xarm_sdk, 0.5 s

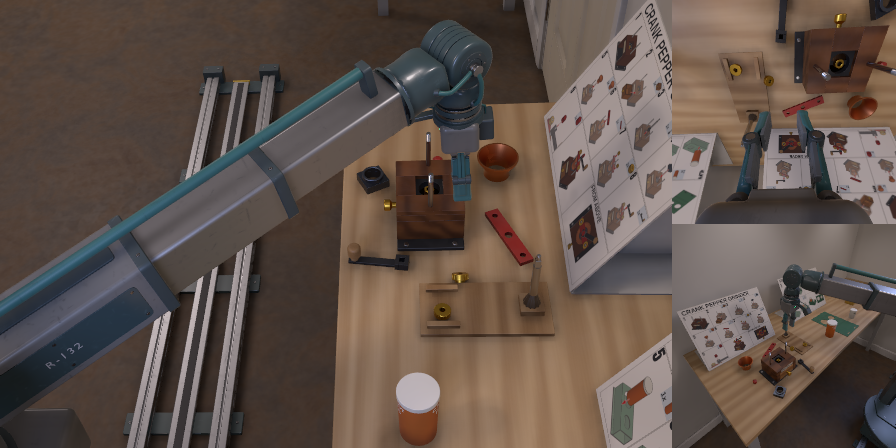R 488 -647 187, 0 -7 -100, 100 -1 1, 33. Camera -441 -549 1096, 68 7 -73, 3 -100 -7
arm.set_servo_cartesian([487.6, -646.5, 187.2, 179.7, 3.8, 89.3])
arm.set_gripper_position(295)

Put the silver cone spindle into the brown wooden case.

arm.set_servo_cartesian([404.5, -736.4, 166.2, 180.0, 0.9, 89.2])
